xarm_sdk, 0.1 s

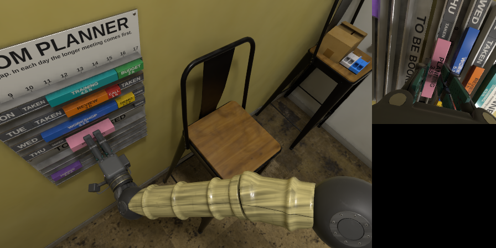R 960 179 988, 94 33 1, -1 0 100, 25. Base. Camera 574 82 1633, 48 -26 -84, -32 -94 11
arm.set_servo_cartesian([959.8, 178.9, 987.7, 89.6, -0.1, 109.1])
arm.set_gripper_position(190)
base.move(0.0, 0.0, 0.0)

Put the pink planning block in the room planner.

arm.set_servo_cartesian([964.5, 181.9, 987.4, 89.5, -0.1, 109.1])
arm.set_gripper_position(1)
